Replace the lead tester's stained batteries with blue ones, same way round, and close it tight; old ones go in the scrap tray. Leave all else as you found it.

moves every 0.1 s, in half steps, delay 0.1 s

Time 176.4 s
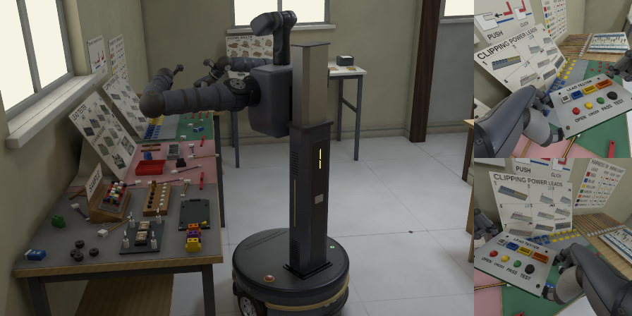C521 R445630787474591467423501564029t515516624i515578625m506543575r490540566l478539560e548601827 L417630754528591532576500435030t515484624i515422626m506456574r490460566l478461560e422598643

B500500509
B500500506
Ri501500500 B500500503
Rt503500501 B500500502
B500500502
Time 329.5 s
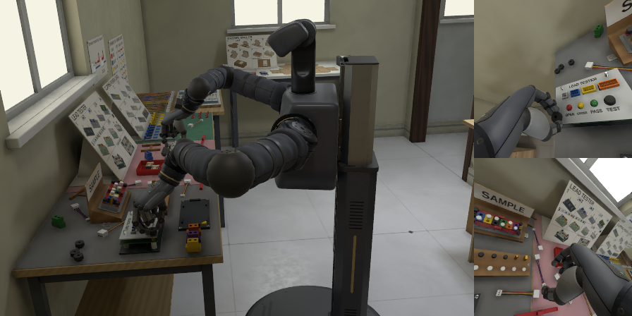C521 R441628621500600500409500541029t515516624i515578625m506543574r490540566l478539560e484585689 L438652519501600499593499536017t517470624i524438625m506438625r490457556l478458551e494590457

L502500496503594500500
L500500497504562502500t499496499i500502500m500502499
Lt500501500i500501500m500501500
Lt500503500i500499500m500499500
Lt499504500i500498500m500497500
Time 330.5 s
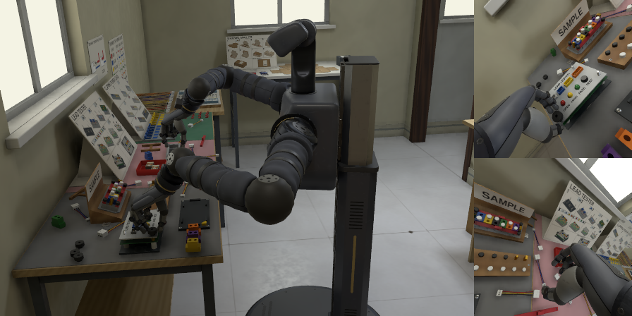C521 R441628621500600500409500541029t515516624i515578626m506543574r490540566l478539560e484585689 L438651518500600500599500484026t517474624i524433625m506432626r490457556l478459551e512601450

L500496503500412500500t499501500r500501504l501501503e418468529
L498496501500398500500t499500500r500503504l501502504
L500498503500392500500r500502503l500501504e388454558
L498498501500390500500i499499500r500501503
L498498501497388500500r500500502l500500503
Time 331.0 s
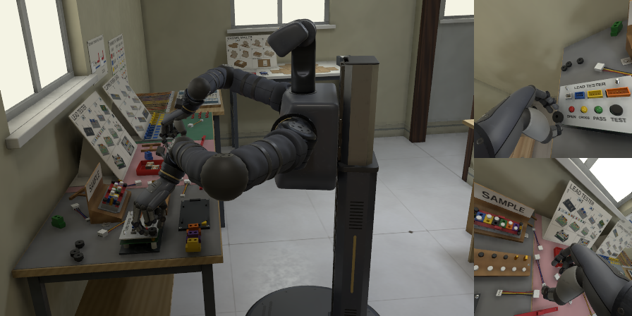C521 R441628621500600500409500541029t515516624i515578625m506543574r490540566l478539560e484585689 L438651518500600501575499566028t515475624i524432625m506431625r490461563l479461558e490592459

L501500502497388497500r500500502e419460574
L501500502499390498500r500499502e439440573
L500496500497388500500e454456561
L500498500499388498500e467478545
L500500500502390499500e480486529
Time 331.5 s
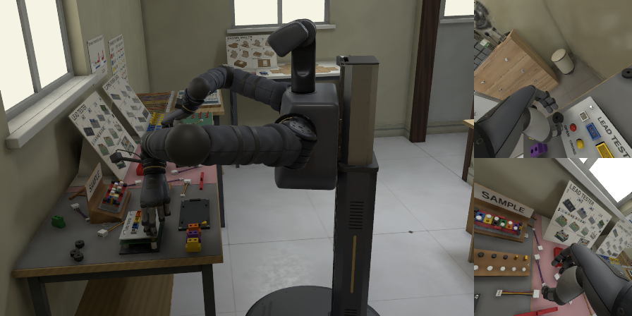C521 R441628621500600500409500541029t515516624i515578626m506543574r490540566l478539560e484585689 L438651518500600500480500598028t515474624i523432625m506431625r490460566l478461560e471581477

L500498500500390500500
L500498500500390500500
L500500500500390500500e505514488
L499502498500390500500
L499500498500392500500
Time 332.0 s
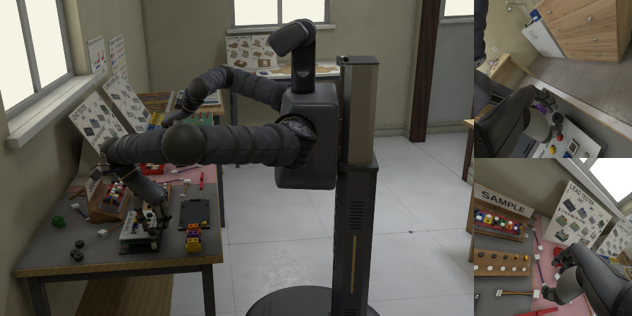C521 R441628621500600500409500541029t515516624i515578626m506543574r490540566l478539560e484585689 L438651519500600500409500541028t515474624i523432625m506431625r490460566l478461560e469582480

L502500499501392502500
L502500499501390502500
L502500499501390502500
L502500499500390500500
L500500500500390500500
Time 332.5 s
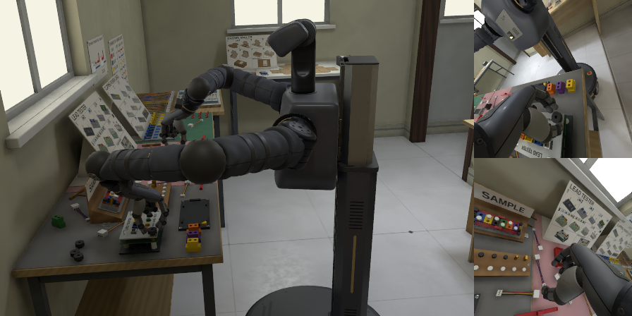C521 R441628621500600500409500541029t515516624i515578625m506543574r490540566l478539560e484585689 L438651518500600499419500442028t515474624i523432625m506431625r490460566l478461560e479587467

L500500500501392502500
L503500500501392502500
L503502500500394503500t500496500i500504500m500505500
L501502502500400503500
L501502502500410503500t500496500i500505500m500506500
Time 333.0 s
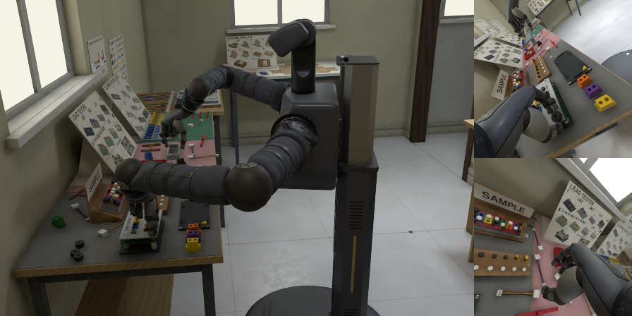C521 R441628621500600500409500541029t515516624i515578626m506543574r490540566l478539560e484585689 L438651518501600499517499402024t515473624i523433625m506434626r490460566l478461560e502595453

L501500502501444502500t499497500i501500500m500500499
L500500500501480502500t499497500i500499500
Lt501498500i500502500m500503499
L500500500500508500500t501495498i499504499m500505499r500500497l501499498
L501500502500538500500t501497499
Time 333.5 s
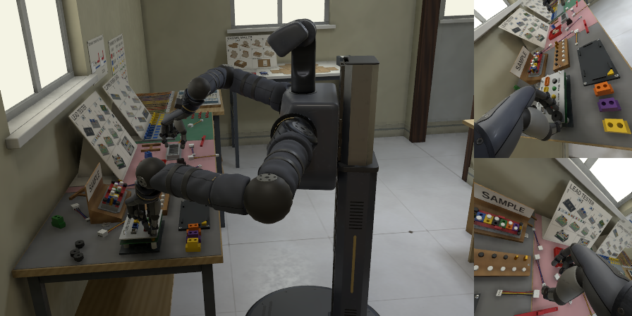C521 R441628621500600500409500541029t515516624i515578625m506543574r490540566l478539560e484585689 L438651518500600500550500413020t515470624i524435626m506435625r490460566l478461560e511600450

L501502502500572500500t500496499r500500497l501500497
L500500500500592500500t500495499r500500497l500500498
L502500499500604500500t500493498i500504499m500504499r500500497l500500498
L502500499500610500500r500500497l500500498
L503500500500610500500t500493498i500505499m500505498r500500497l501499498
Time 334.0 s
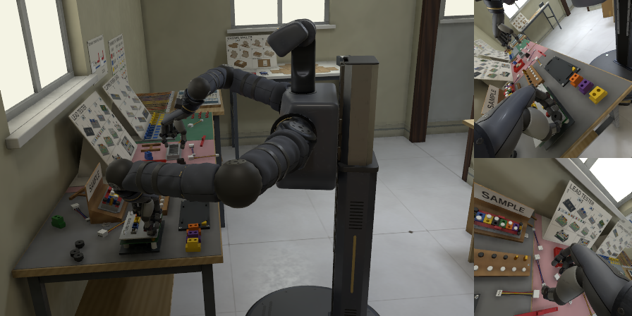C521 R441628621500600500409500541029t515516624i515578625m506543574r490540566l478539560e484585689 L437651518500600500475500403018t515469624i523436625m506437625r490460561l479461556e497594455

L503500500500610500500t501493498l501499498
L502500499500610500500r500499497l500499498
L502500499500610500500t502491498l500500498e434476559
L503500497497610500500l500500498
L503500497497610500500t501490497r499499499l500499499
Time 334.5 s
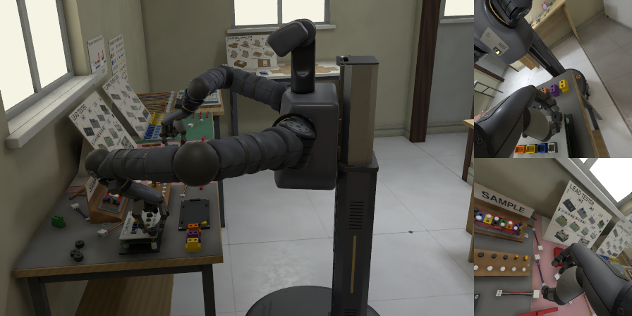C521 R441628621500600500409500541029t515516624i515578626m506543574r490540566l478539560e484585689 L437652519500600501407500463018t515470624i524437625m506438625r490459557l479459553e476589470

L502500499500610500500t501489497i499504499m500505499l500499499e468484539
L500500497500610500500
L500500497498610501500r500498499e488476523
L502500499498608501500
L502500499500608500500e506482501
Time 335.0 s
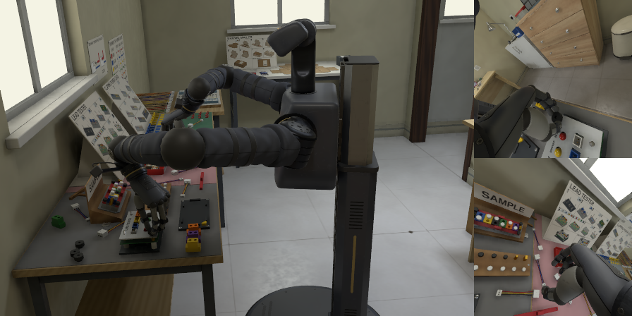C521 R441628621500600500409500541029t515516624i515578625m506543574r490540566l478539560e484585689 L438651519500600500429500570017t515470624i523438625m506439625r490457556l478459551e468584480

L500500497499610498500
L500500497500610500500
L502500499500610500500e536496462
L502502499500610500500
L499502498500610500500
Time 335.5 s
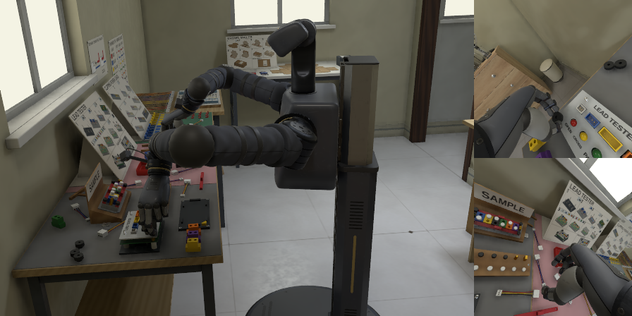C521 R441628621500600500409500541029t515516624i515578626m506543574r490540566l478539560e484585689 L438651519500600500525500597017t516470624i523438625m507439625r490457556l478459551e473581475

L500500500503610500500
L502500499503608500500
L502502499501606502500
L500500500501602502500
L500500500503598500500
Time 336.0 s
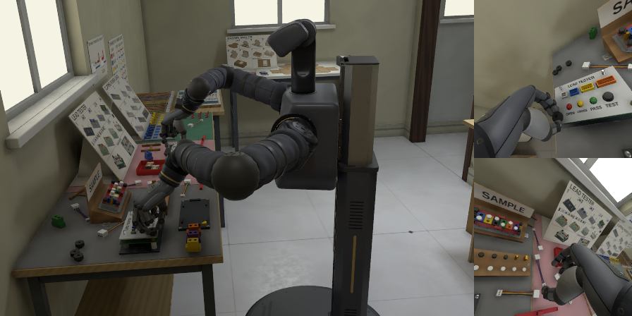C521 R441628621500600500409500541029t515516624i515578626m506543574r490540566l478539560e484585689 L438651518501600499596500530017t516469624i524437625m507439625r490457556l478459551e496591456

L500500500503588500500t498493498i500504499m500503499
L500500500504552502500t499498500i500501500m500501500
Lt500501500i500499500m500499500
L500500500503500500500t500503500i499498500m500498500
L500500500500490500500t500504500i500497500m500497500
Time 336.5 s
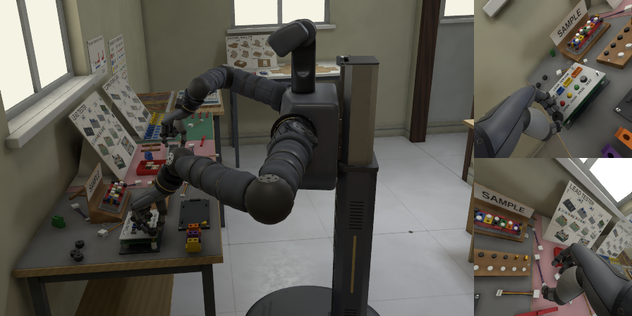C521 R441628621500600500409500541029t515516624i515578626m506543574r490540566l478539560e484585689 L438651518500600500598500480019t516470624i524435626m507438625r490457556l478459551e512601450

L500500500500460500500i500497500m500497500
L501498502500428500500m500497500
L500496503500406500500m500496500r500501502l501502503
L498496501500396500500r500502506l500502505
L498498501500392500500t499501500r500502504e390442564
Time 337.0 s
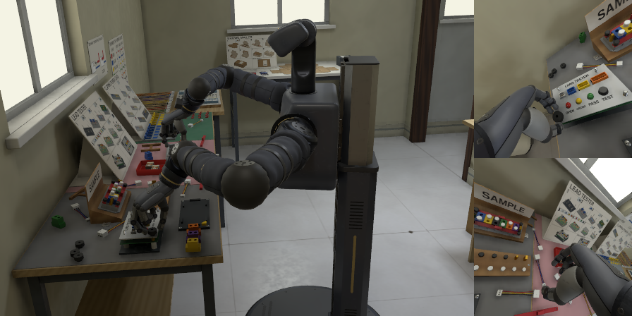C521 R441628621500600500409500541029t515516624i515578625m506543574r490540566l478539560e484585689 L438651518500600500593500536026t516474624i524432626m507433625r490458557l479460553e501594454

L498500501499390498500t499500500i500502500m500501500r500501506l500501506
L500502500499388498500t499496501i500506500m500506500r500501506
L500504500499390498500e426482568
L501502502499420498500t500495500i500505500m500505500e452478552
L501500502499464498500t501497499i500501499m500501499
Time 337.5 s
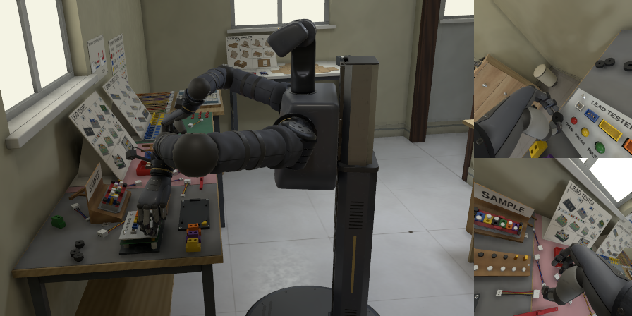C521 R441628621500600500409500541029t515516624i515578625m506543574r490540566l478539560e484585689 L438652518500600500520500598020t514472625i524437626m507437626r490460566l478461560e476585472

Lt502493498i499503499m499502499r500500498l501499498
L502500499500502500500t502489497i499505498m499504498r500500497e501492502
L499500498500530500500r500500497l501499497
L499500498500574500500t501488497i499507499m500504499r500500497
L499500498500602500500i499507498r500500497l500500498
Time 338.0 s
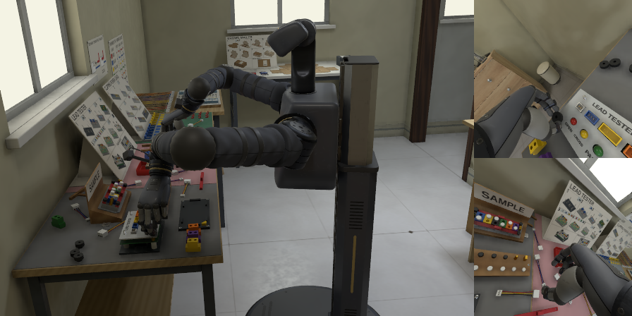C521 R441628621500600500409500541029t515516624i515578626m506543574r490540566l478539560e484585689 L438652519500600500528500596017t515470624i524438625m506439624r490460563l479460557e474582474

L502500499500608500500r500500497l500500498
L500500500500608500500r500500497l500500498
L500500500500606500500r500500497l500499498
L502500499501602502500
L502500499501596502500r500499498l500499498
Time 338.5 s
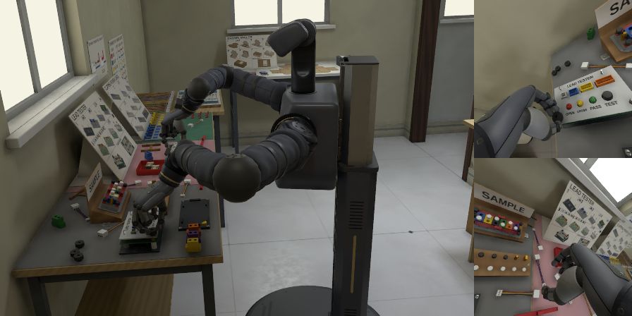C521 R441628621500600500409500541029t515516624i515578625m506543574r490540566l478539560e484585689 L438651518501600499593499537016t515470624i524438625m506440625r490460559l479460554e497592456

L500500500501584502500
L500500500503548500500
L502500499503516500500t500490497r499499499l500499498
hold
hold
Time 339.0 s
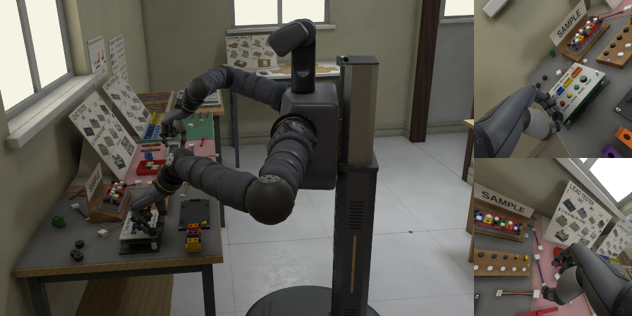C521 R441628621500600500409500541029t515516624i515578625m506543574r490540566l478539560e484585689 L437651518500600500598500479016t515469624i524437625m506440625r490459557l478459552e512601450

Lt500493498i499505499m500503499
Lt500498500i500502500m500501500l500500501
Lt500501500i500499500m500499500
Lt500502500i500498500m500498500
L500500500t500503500i500497500m500497500
Lt500504500i500496500m500495500r500500501
Lm500495500r501501504l501502502
Ll501503504
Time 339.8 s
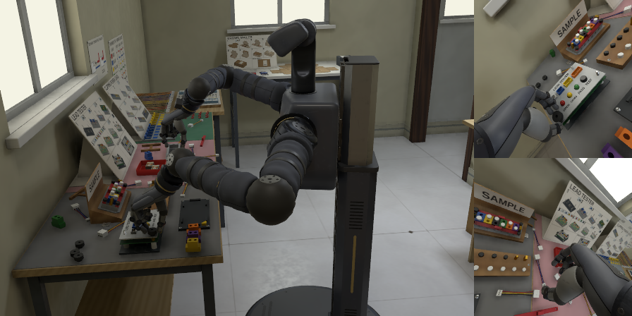C521 R441628621500600500409500541029t515516624i515578625m506543574r490540566l478539560e484585689 L438651518500600500598500479025t515474624i524432626m506434625r490458557l478458552e513601450

Ll501502505
Lr500502503
L498494501i500501500r500502503
L497472500499498498500r500501503l500500502
L485456497499492498500
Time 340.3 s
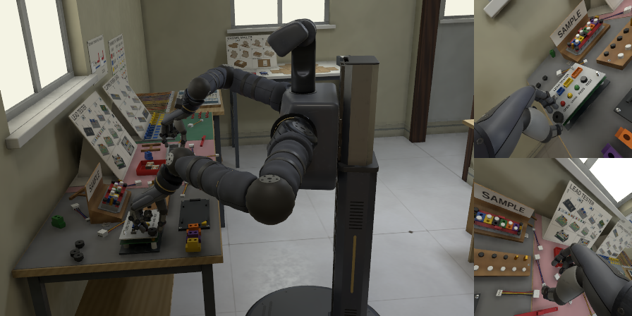C521 R441628621500600500409500541029t515516624i515578626m506543574r490540566l478539560e484585689 L437650518500600500598500479028t515475624i524432626m506432625r491461563l479461557e512601450

L450466489500472500500l500500502
L414484480500452500500r500499501e429450524
L392496475500442500500e412440538
L383498474498436501500r500499501e404440553
L382500473498434501500
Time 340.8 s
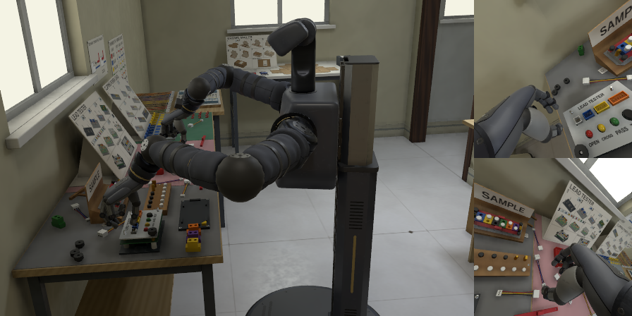C521 R441628621500600500409500541029t515516624i515578625m506543574r490540566l478539560e484584689 L418644514501600500599499516028t515475624i524432626m506432625r491460565l478461559e498591455

L386502474498436501500
L401518477498444501500
L424536482498456501500
L457546489498476501500
L483544496498492501500
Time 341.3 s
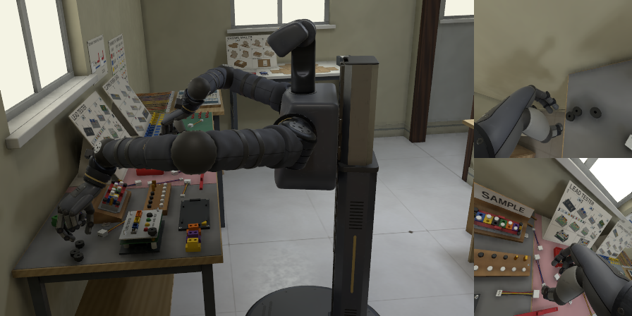C521 R441628621500600500409500541029t515516624i515578626m506543574r490540566l478539560e484585689 L393648508501600500580499560028t515475624i524432626m506432625r491460565l478461559e475584473

L497528497
L502510499501498502500
hold
L501500502500500500500
hold
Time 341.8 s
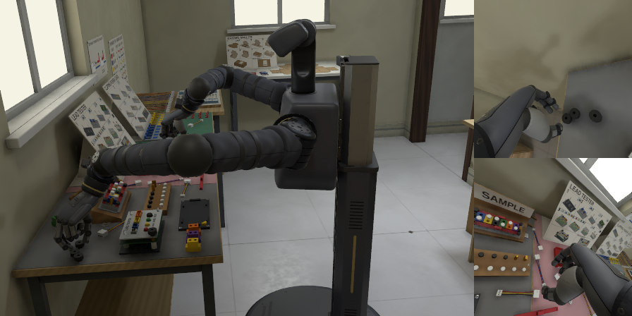C521 R441628621500600500409500541029t515516624i515578626m506543574r490540566l478539560e484585689 L391654508500600500577500564028t515475624i524432626m506432625r491460565l478461559e472586474

hold
hold
L501500502
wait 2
L498504501
L497522505
L494540508e484506515
L494544505
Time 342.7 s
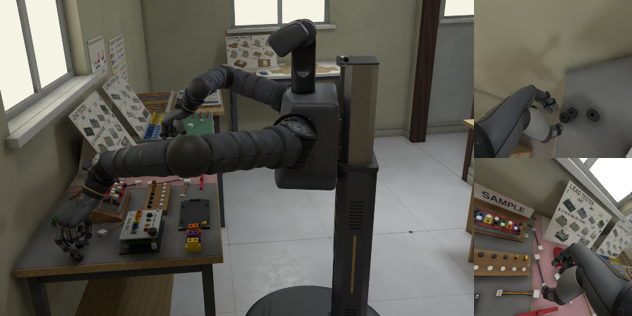C521 R441628621500600500409500541029t515516624i515578626m506543574r490540566l478539560e484585689 L391657509500600500577500563028t515475624i524432626m506432625r491460565l478461559e471587475

L497536503t500496500i500506500m500504500
L500522500t500495500i500507500m500505500
Lt500495500m500505500
Lt500498500m500504500
Lt500496499i499504499m500501499
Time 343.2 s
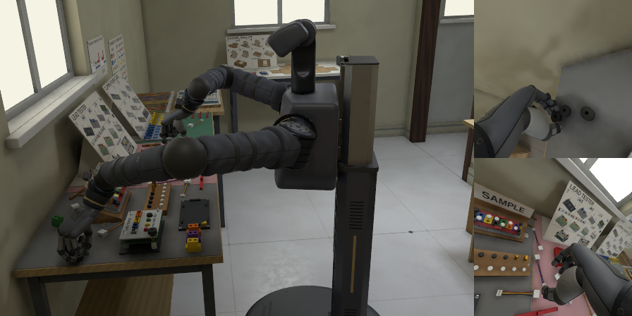C521 R441628621500600500409500541029t515516624i515578625m506543574r490540566l478539560e484585689 L390664509500600500577500563020t515472625i524437626m506436625r491460565l478461559e469588477

Lt501491497i499506498m500502498r499500498l501500498
Lt501489497m500503498r499500497
L500494500t501489497i499507498m500505499l501500497
L500472500m500505499r500500497
L501444502500498500500r500500497l501500498
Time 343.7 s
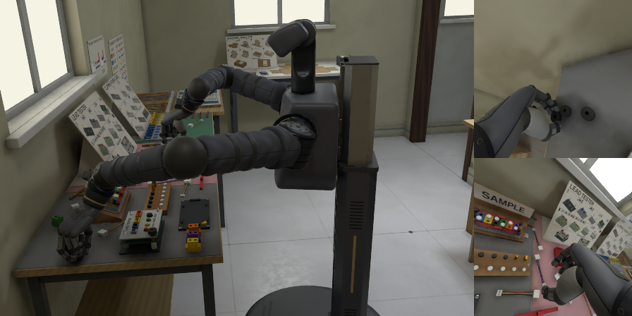C521 R441628621500600500409500541029t515516624i515578626m506543574r490540566l478539560e484585689 L390663509500600500577500563017t514470624i524439626m506437625r490460563l479461557e469588477

L504416502500492500500t502489497l500500498
L509406505500480500500m500505498r500499497l500500498
L523436509500446500500l500500498
L535474515500414500500r500499497l500499498
L541496518499398498500l500499498e455488565
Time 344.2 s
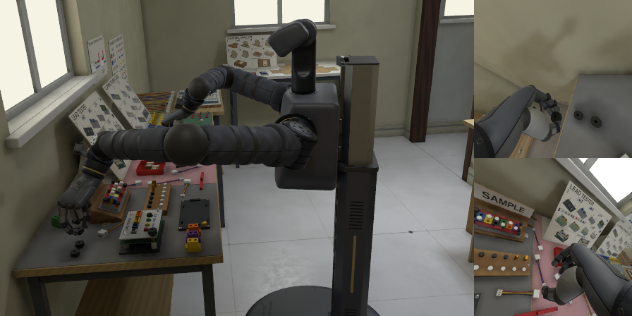C521 R441628621500600500409500541029t515516624i515578625m506543574r490540566l478539560e484585689 L394644510499600501556500583017t515470624i524439626m506437625r490459559l479460554e470581479

L544502519499392498500r500499498e456494567
L545500517499392498500
L545502517500392497500r500499499l500499499e469508551
L542502517500392497500e477506542
L541502515499392498500e483508530
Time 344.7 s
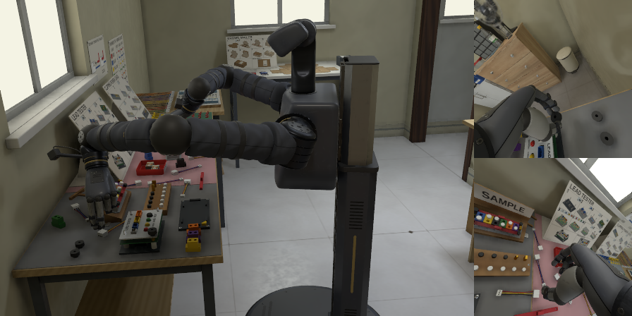C521 R441628621500600500409500541029t515516624i515578626m506543574r490540566l478539560e484585689 L405644515500600501460499592017t515470624i524439626m506437625r490458556l478459551e460580494

L534502513499392498500e490506519
L526502510500392500500e495506507
L518502506502392499500e501512492
L513502503502392499500
L511502501502392499500
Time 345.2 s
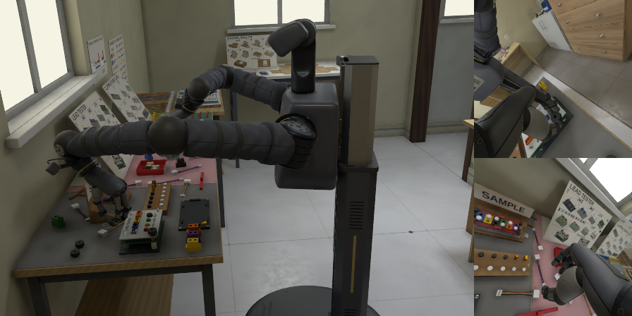C521 R441628621500600500409500541029t515516624i515578626m506543574r490540566l478539560e484585689 L413644518499600500401499515017t515470624i524439626m506437625r490458556l478459551e458582497

L510502502500392500500
L511500504500392500500
L511500504502390499500
L511500501502390499500
L510502502500392500500
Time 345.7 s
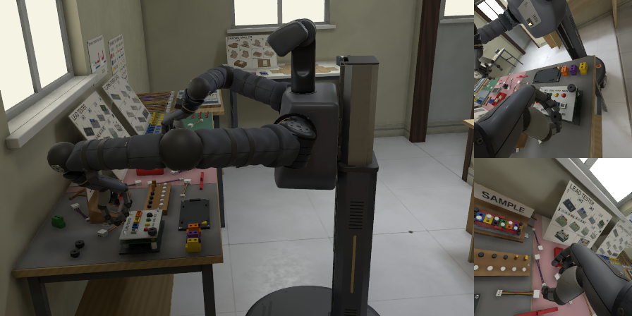C521 R441628621500600500409500541029t515516624i515578626m506543574r490540566l478539560e484585689 L415644519500600499435500424017t515470624i524439626m506437625r490458556l478459551e467585481

L511502504501392502500
L511500504501394502500
L511500504503404500500e580520440
L508502504503418500500t503489497r500499500e564524455
L504512502501440502500
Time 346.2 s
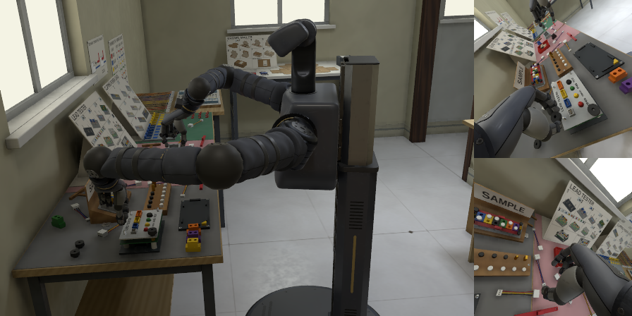C521 R441628621500600500409500541029t515516624i515578625m506543574r490540566l478539560e484585689 L418644520501600499523499403017t515470624i524439626m506437625r490458556l478459551e488587461

L503520503501462502500
L503516503501482502500
hold
L500502500
hold
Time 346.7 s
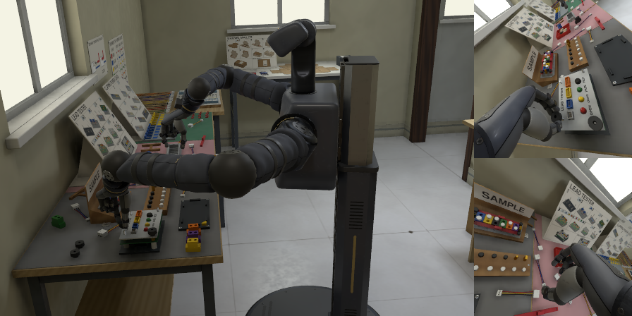C521 R441628621500600500409500541029t515516624i515578625m506543574r490540566l478539560e484585689 L419647520500600500546500411017t516470624i524439626m506437625r490457556l478459551e494590457

L500500500
hold
L500502500
L500508500
L501512502
L501512502
L500512500
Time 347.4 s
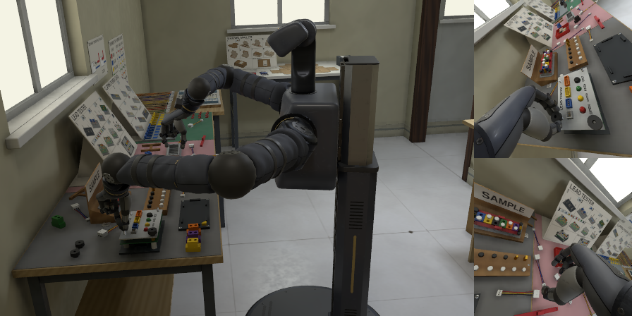C521 R441628621500600500409500541029t515516624i515578626m506543574r490540566l478539560e484585689 L419649521500600500546500411017t516470624i524439626m506437625r490457556l478459551e494590457

L502512499e497514500
L502512499499500498500t500489497
L499508498
L497506500500522500500
L499502498500560500500
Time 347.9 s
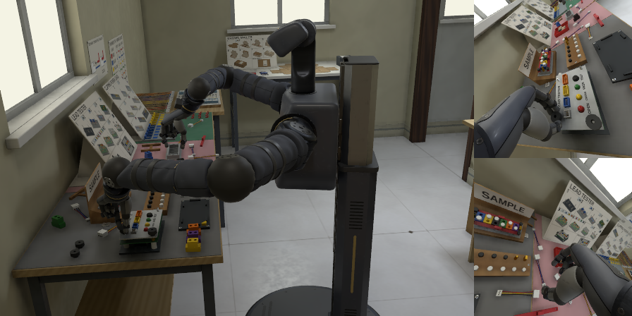C521 R441628621500600500409500541029t515516624i515578626m506543574r490540566l478539560e484585689 L419651521500600500546500411017t516470624i524439626m506437625r490457556l478459551e494592457

L499502498500588500500
L499502498500602500500
L499500498500610500500
L499500498500612500500
L499500498500612500500
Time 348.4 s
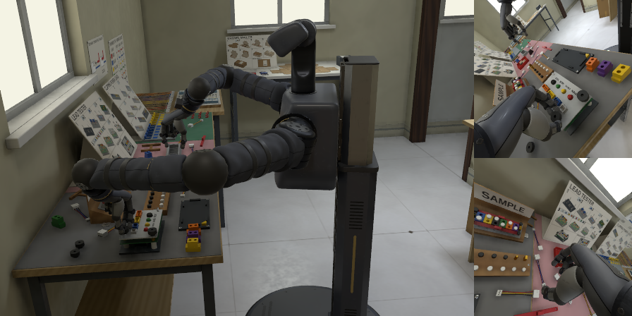C521 R441628621500600500409500541029t515516624i515578625m506543574r490540566l478539560e484585689 L418652521500600500469500405017t516469624i524438626m506437625r490457556l478459551e478592468

L500500500499612498500
L500500500497612500500
L500500500498612501500e457488564
L500498500500610500500e467470558
L500498500497610500500
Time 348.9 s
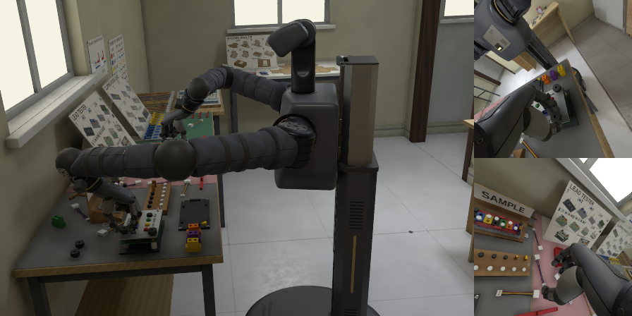C521 R441628621500600500409500541029t515516624i515578625m506543574r490540566l478539560e484585689 L418652521499600501402500480017t515470624i524439626m506437625r490457556l478459551e462591486

L500500500497610500500e490472529
L500498500500610500500e498466517
L500498500500610500500
L502500499500610500500
L502500499500610500500
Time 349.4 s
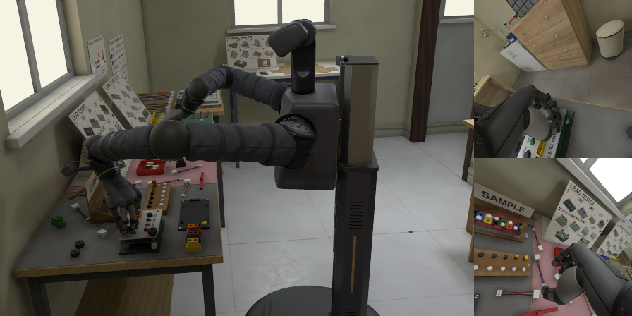C521 R441628621500600500409500541029t515516624i515578626m506543574r490540566l478539560e484585689 L418652521500600500434500575017t515470624i524439626m506437625r490457556l478459551e460583493

L502498499500610500500e528476464
L502498499500610500500
L502500499500610500500
L502500499500608500500
L502500499500608500500e567526417
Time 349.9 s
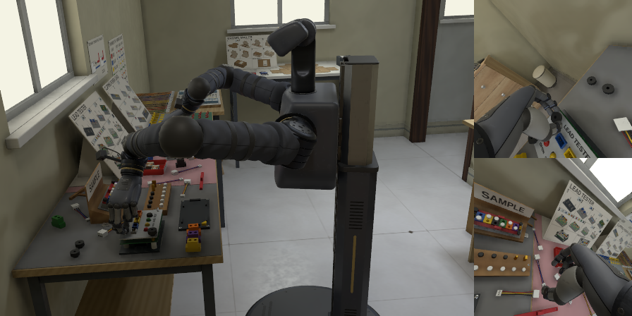C521 R441628621500600500409500541029t515516624i515578626m506543574r490540566l478539560e484585689 L418652521500600500522500598017t516471624i524439626m506438625r490457556l478459551e469579481

L500498497501610502500
L502500499503610500500e587550416
L502500499501608502500
L500498497501600502500t498489497
L500498497501590502500
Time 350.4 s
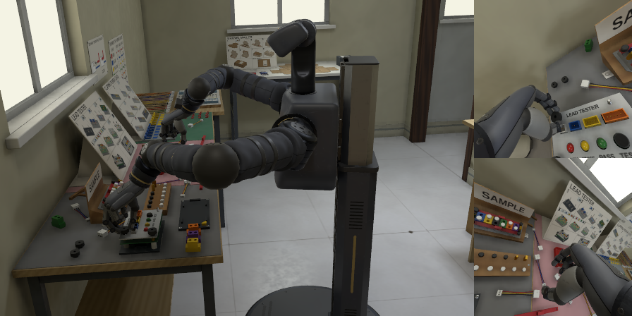C521 R441628621500600500409500541029t515516624i515578625m506543574r490540566l478539560e484585689 L418652521501600499598500521017t516470624i524439626m506438625r490457556l478459551e488589461

L500498497503560500500
L499498496503524500500
hold
hold
Lt499491498i499506498
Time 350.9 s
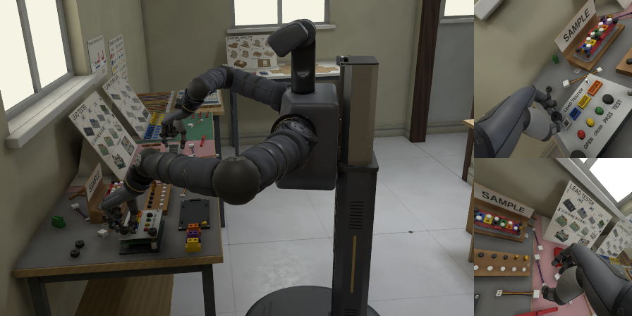C521 R441628621500600500409500541029t515516624i515578625m506543574r490540566l478539560e484585689 L418652521500600499597500474017t516470624i524439626m506437625r490457556l478459551e497593456

L499498496502496499500t500496499i500503499m500502499
Lt500501500i500499500m500499500
L499498496502490499500t500502500i500498500m500498500
L500498497502458499500t500503500i499497500m500497500e480504511
L500498500500424500500t500504500i499497500m500496500e457502523
L498498501500404500500t500502500i499497500
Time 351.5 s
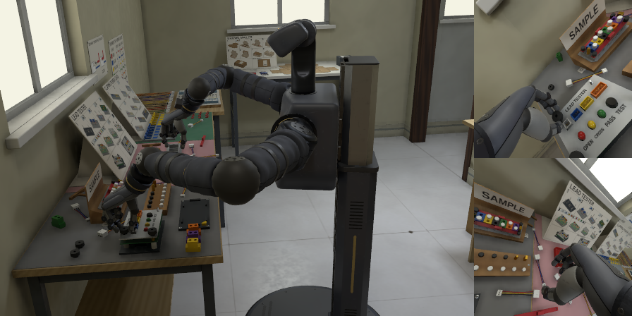C521 R441628621500600500409500541029t515516624i515578625m506543574r490540566l478539560e484585689 L419651520500600500599500488022t516472624i525435626m506435625r490457556l478459551e495593456

L498498501500396500500
L498498501499392498500i500497499r500502504l500501503
L498498501499390498500t499500500r500501504e414470578
L501500502499388498500i500499500r500503504l501503504
L501498502499388498500r500501505l501501504e434472580
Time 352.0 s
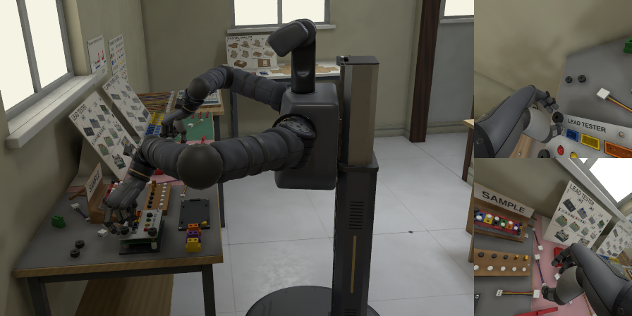C521 R441628621500600500409500541029t515516624i515578626m506543574r490540566l478539560e484585689 L418651520500600501566499575028t516474624i524431625m506432625r490459559l478459553e476589471

L501500502499390498500r500501505l501501504e445460581
L500498500499390498500r500499503e457466571
L500498500499388498500r500500502l500500502e467478561
L500500500500388500500e474494547
L497500500500390500500l500500501
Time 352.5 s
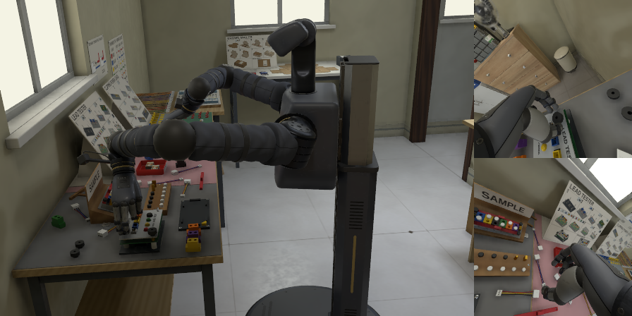C521 R441628621500600500409500541029t515516624i515578626m506543574r490540566l478539560e484584689 L419651521500600500467500595028t515474624i524431626m506432625r490460565l479461558e462581490

L499500498502392499500
L500500500500392500500
L502500499500390500500e504514486
L502500499500390500500
L499498498501390502500
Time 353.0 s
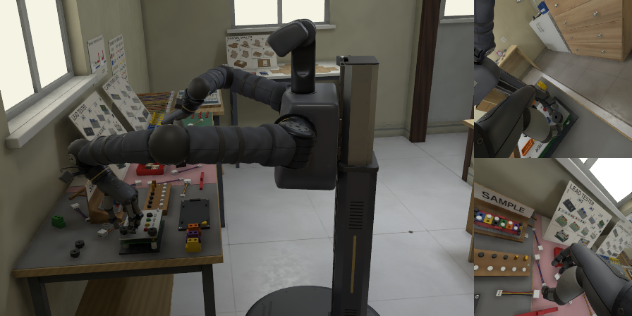C521 R441628621500600500409500541029t515516624i515578626m506543574r490540566l478539560e484585689 L418651521500600500402501519028t515474624i524431626m506432625r490460565l479461559e459586492

L500500500501392502500
L502500499500390500500
L502500499500390500500
L502498499501390502500
L502498499500390503500
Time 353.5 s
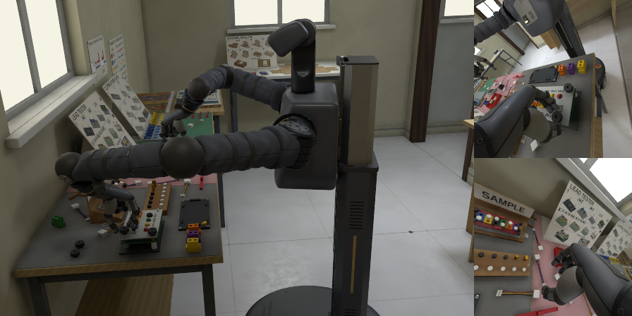C521 R441628621500600500409500541029t515516624i515578626m506543574r490540566l478539560e484585689 L418651521501600499434500425028t515474624i524431626m506432625r490460565l479461559e469589477

L502500499500390503500i500503500m500501500
L501502502501396502500t500495500i500507500m500505500
L501502502501406502500
L501504502500420503500i500502499m500505500
L501502502500454503500i500503499m500501500
